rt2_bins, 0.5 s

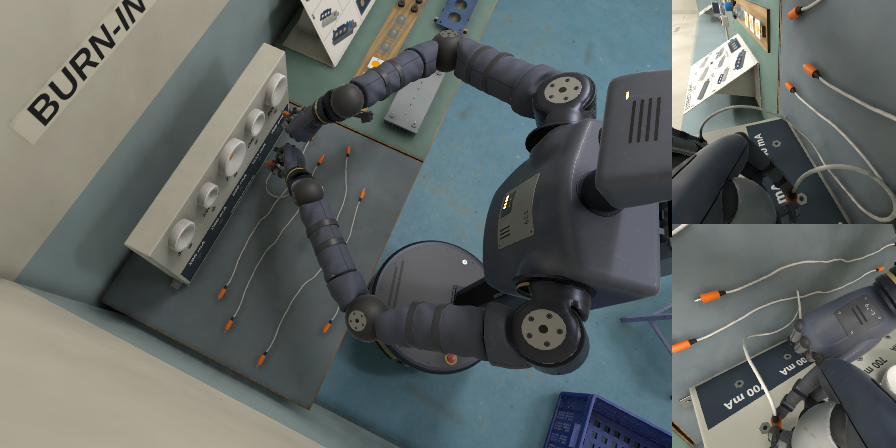R 637 -222 168, 68 -55 -48, 19 77 -60, 1, tips 14 35 124, 16 57 126, 6 44 67, -10 41 59, -22 41 53. L 659 -120 80, 79 -9 -61, 17 98 8, 0, tips 14 -36 124, 16 -57 126, 6 -45 64, -10 -42 56, -22 -41 51. Base. Camera 429 367 1105, 2 -34 -94, -97 -24 6

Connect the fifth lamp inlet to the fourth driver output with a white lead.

0 132 128 127 127 131 133 255 128 128 128 128 128 128 128 128 128 128 128 128 128 128 128 131 123 128 127 130 123 254 127 133 130 127 123 130 128 129 129 128 129 130 129 129 129 128 128 128
